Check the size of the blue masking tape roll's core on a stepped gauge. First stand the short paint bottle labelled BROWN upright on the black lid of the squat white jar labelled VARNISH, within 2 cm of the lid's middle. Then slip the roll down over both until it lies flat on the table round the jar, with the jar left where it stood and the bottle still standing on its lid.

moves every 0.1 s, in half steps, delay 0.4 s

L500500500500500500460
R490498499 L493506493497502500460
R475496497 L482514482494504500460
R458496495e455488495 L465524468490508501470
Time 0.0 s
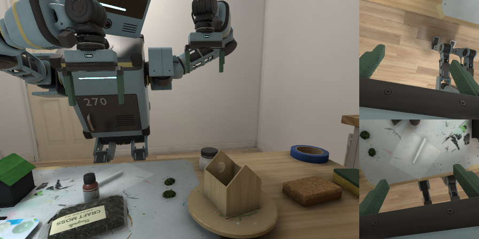C512 R447514371500600500401500488110e373474385 L522493427500600500401500489110e554456495

R445494493e442478496 L449534452486512503500
R438492492e439482496 L438542441482514504500
R438492492 L433546434479516504500
R438494492 L432550432479516504500
R438494492 L430550434479516504500
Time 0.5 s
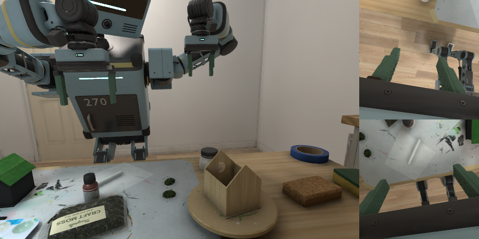C512 R438513370500600500401500488110e364472384 L515498420499600493400498495062e554454490

R436492493 L429548432479516504500
R436492493 L429546432479516504500
R438492492 L429548432476516504500
R438492492e441482514 L430548431476516504500
R445494493e446474517 L430546434479518504500e464488411
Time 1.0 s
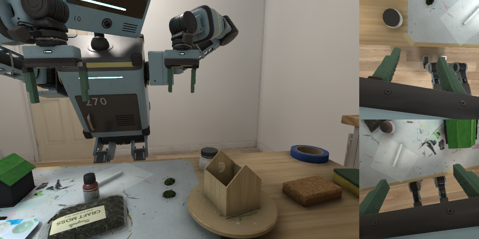C512 R421511368500600500401500488110e347471384 L496511403493597476401495510062e549444474

R456494493 L429546435479518504500e480520404
R473496496 L429548432477516506500e491548401
L430548431477516506500e495566402
R497500500 L432548432477516506500e491572407
L433550434477516506500e493586414
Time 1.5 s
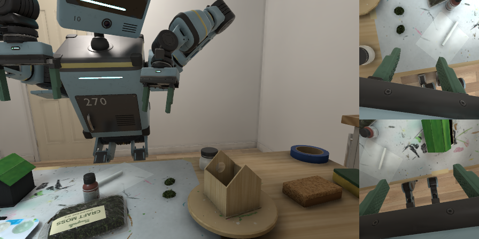C512 R406509366500600500401500488110e333468387 L477524386485590460404495527062e540440450

L437552435479516504500e494596424
L446552438480514503500e491600435
L459544448483512503500e494582455
L474534463486508503500
L487520479490504501500
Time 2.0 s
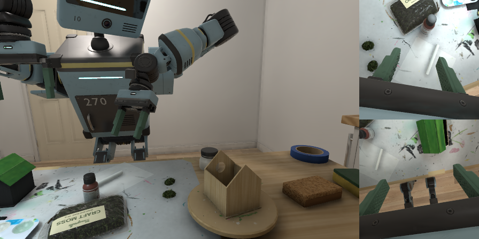C512 R404509366500600501401500488110e332469387 L458538368473580447409497542062e537460426

L494508492496502501500
hold
L501500499
hold
hold
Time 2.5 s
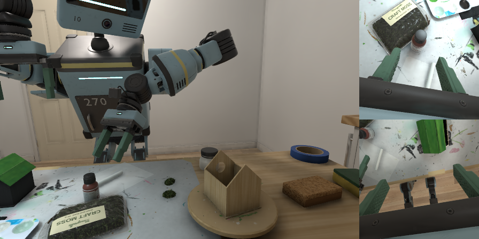C512 R404509366500600501401500488110e332468387 L451545360468574441412500548062e534473419

L496512490
L490524479
L483540466e482544473
L479550456e474558469
L480552455e474550472
L481542462e479556479
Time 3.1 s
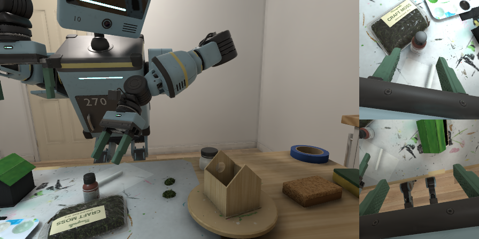C512 R404509366499600501401500488110e332469387 L450548358468574441412500548062e533475417

L484532473e489562489
L493524482501500499500e497560497
L497510489e503536503
Le503516503
hold
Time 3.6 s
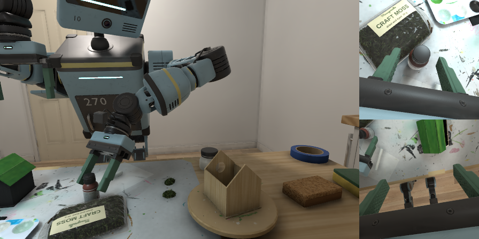C512 R404509366499600501401500488110e332469387 L445560347468574441412500548062e527490410

hold
hold
L500500500500500500460
L500500500500500500460
L500500500500500500460
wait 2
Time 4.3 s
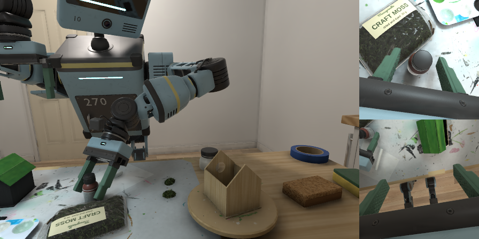C512 R404509366500600501401500488110e332469387 L445561346468575442412500548062e528495411

L500500500500500500460
L500500500500500500460
L500500500500500500467
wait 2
L503484503500498500500
L507464504
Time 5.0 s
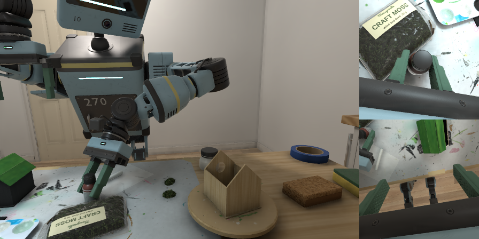C512 R404509366500600501401500488110e332468387 L445561346468575441412500548033e528495411

L516440507499496501500
L523424511500492500500
L534420520500492500500e531456528
L547428527500492500500
L562444537500492500500
L574460542500492500500
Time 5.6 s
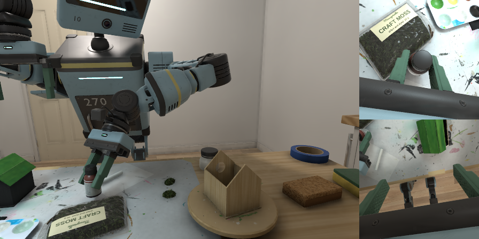C512 R404509366500600501401500488110e332469387 L447552347470574440411500545033e531487413

L581480546501492501500e560496573
L586492549501492501500e563510585
L589498549500490500500e560514590
L589498552501490499500
L588498551501492499500
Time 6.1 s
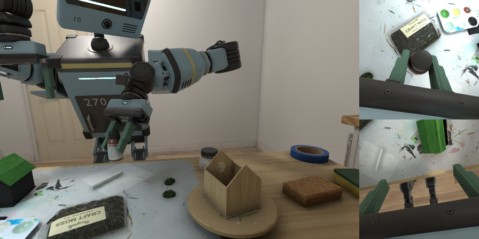C512 R404509366500600501401500488110e332469387 L463536356474574438408500538033e545480429

L588500551500492500500
L588500551500492500500
L588500551500492500500
L588502551501490501500
L585504551500492500500
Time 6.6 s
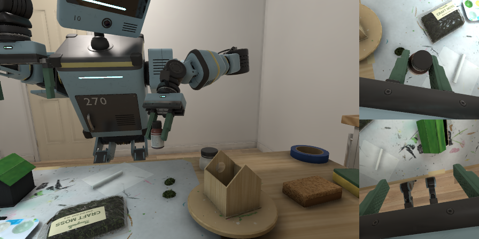C512 R404509366500600501401500488110e332468387 L487535369479574436405500531033e559484455

L579518548501496499500
L569530541
L551532528
L531526517
L514514508
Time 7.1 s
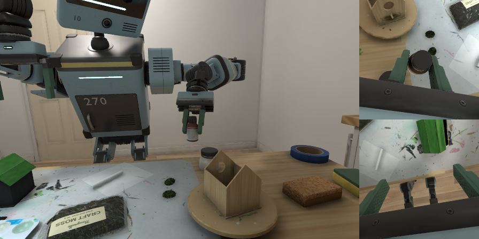C512 R404509366500600501401500488110e332468387 L511536383484574434403500524033e563492485

hold
hold
hold
hold
L496510496
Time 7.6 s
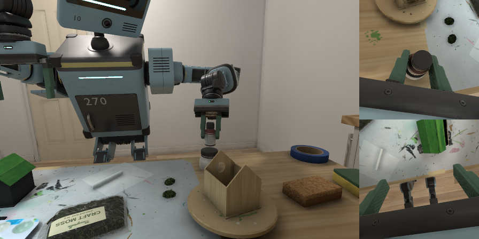C512 R404509366500600501401500488110e332468387 L521542388485574435403500523033e561496494

L493518493
L494518494
L497514497
L500508500
hold
hold
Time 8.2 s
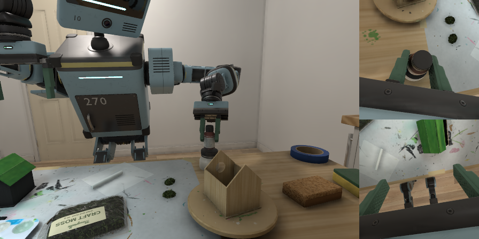C512 R404509366499600501401500488110e332468387 L520545387485574435403500523033e562495492

L500502500500500500519
hold
hold
hold
hold
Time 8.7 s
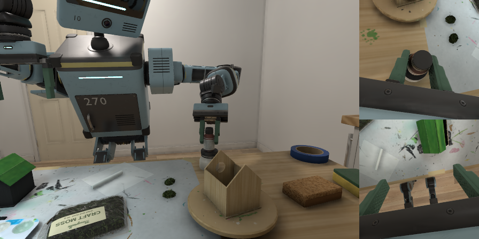C512 R404509366500600501401500488110e332468387 L520546387485574435403500523039e562495492

hold
L504488510500494500540
L509474523500488500540
L513456538501482501540e492506545
L520446548501478501540e485512552
L534454551501476501530e480518559
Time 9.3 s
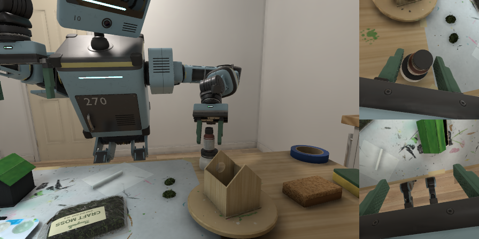C512 R404509366499600501401500488110e332468387 L520545388486574434402500522052e562496493

L550466544500476500500
L569488538503476500500
L584504529503474500500
L595516526500470500500
L599522525500470500500
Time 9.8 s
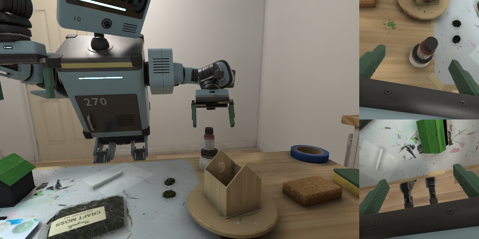C512 R404509366500600501401500488110e332469387 L528534399498575433400499502110e558500507

L601522524503470500500e487502527
L601522524503470500500e490500518
L599522525501470499500e492502514
L598524526501468499500e494504509
L598522526501468499500e499500501
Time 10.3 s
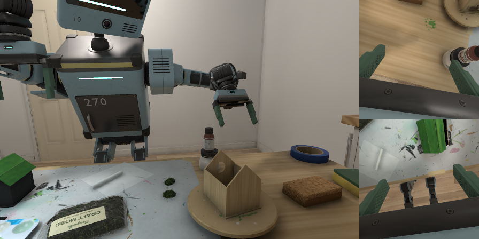C512 R404508366500600501401500488110e332469387 L554537406515576436403499475110e552503518

L599520525500470500500
L599524525501470501500
L596524525503470500500
L586530524501480499500
L574538519500490500500
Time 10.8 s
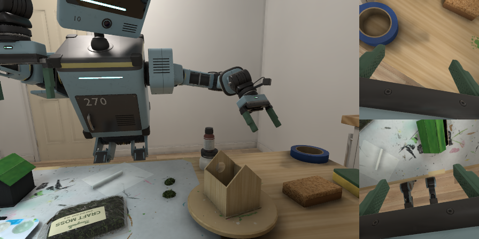C512 R404509366500600501401500488110e332468387 L581543413533576444414499449110e551503520

L547538513500494500500
L523532506
L507518501500500497500
hold
hold
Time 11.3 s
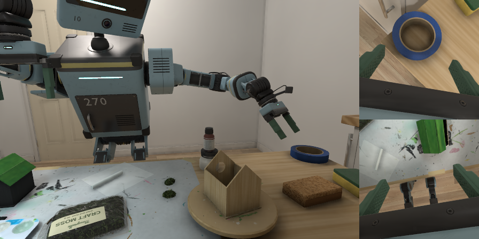C512 R404509366500600501401500488110e332468387 L602552418541577451424499435110e553504517

hold
L503510494
L507522487
L513532479
L515538476
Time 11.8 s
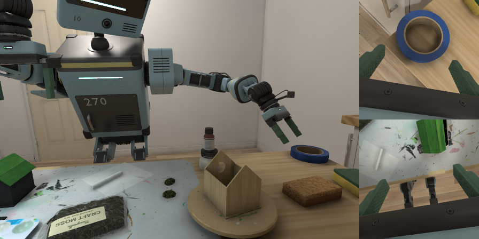C512 R404509366500600501401500488110e332468387 L603554418542577451424500435110e553504517

L514532477
L514522480
L511514483
L510508487
L507502493
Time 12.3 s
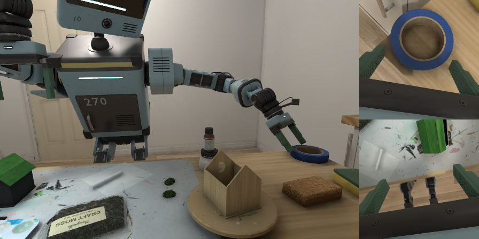C512 R404509366499600501401500488110e332468387 L606562413541577451424500435110e556503510

hold
hold
L500500500500502500478
hold
hold
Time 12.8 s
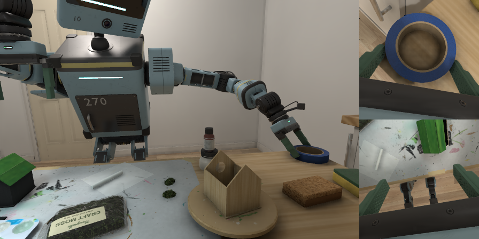C512 R404509366500600501401500488110e332468387 L608564410542577451424500435110e558502506

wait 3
L497486500500504500500
L496466499500508500500
L492442497500514500500
L483426494499520501500
L463424489499524501500
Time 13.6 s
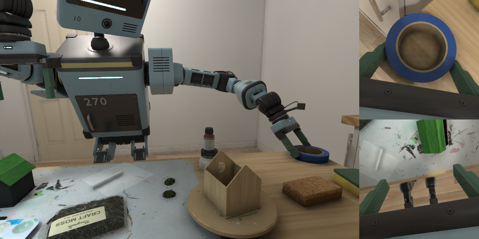C512 R404509366500600501401500488110e332468387 L608564410541577451423500436108e557503507

L443430486500524500500
L425444482500524500500e494496514
L412456481500526500500e494496514
L407464481500526500500e496500510
L405464479499526501500e499496504
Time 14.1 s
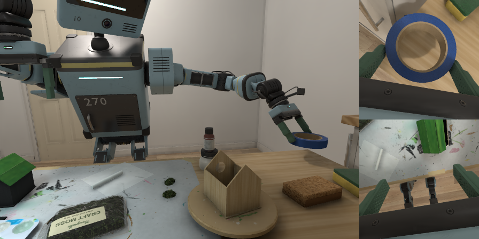C512 R404509366499600501401500488110e332468387 L602547408532577444413500450108e556503511

L405464479499526501500e500498500
L404466478500526500500
L404466478500526500500
L405470479500526503500
L402474479499526501500
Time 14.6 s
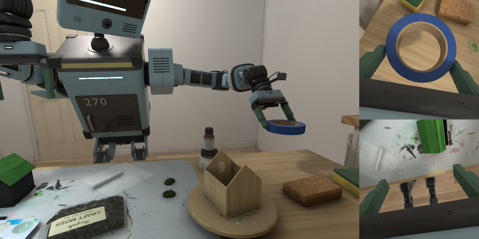C512 R404509366499600501401500488110e332469387 L578536404518577438404500472108e555502513

L401480481500526500500
L400486479500526500500
L400492479499526501500e514482472
L405496482499526501500
L414500485500524500500
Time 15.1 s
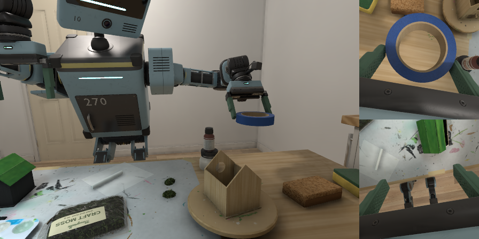C512 R404509366499600501401500488110e332468387 L551528399503577436400500496108e557501509

L435500486500518500500
L456502490500510500500
L479500496
L494500500499502501500
hold
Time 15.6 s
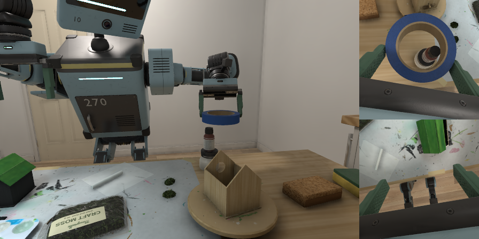C512 R404509366499600501401500488110e332469387 L526527394488577437402500519108e560497499

hold
L499514501
L499532501
L500550503
L501564504
